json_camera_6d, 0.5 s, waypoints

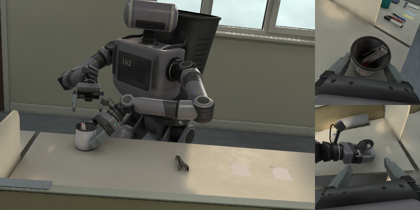R -282 13 1427, 8 74 -67, -99 -4 -16, 94. L -264 126 1329, -72 63 -28, -57 -32 76, 94. Camera 612, 10 -94 -33
{"right": {"position": [-0.282, 0.013, 1.427], "rotation": [0.148, -0.670, -0.728, -0.986, -0.042, -0.161], "gripper": 0.094}, "left": {"position": [-0.264, 0.126, 1.329], "rotation": [-0.390, -0.706, -0.592, -0.570, -0.319, 0.757], "gripper": 0.094}}

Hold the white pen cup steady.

{"right": {"position": [-0.282, 0.013, 1.427], "rotation": [0.156, -0.674, -0.722, -0.985, -0.052, -0.165], "gripper": 0.094}, "left": {"position": [-0.260, 0.120, 1.323], "rotation": [-0.389, -0.710, -0.587, -0.573, -0.313, 0.758], "gripper": 0.065}}
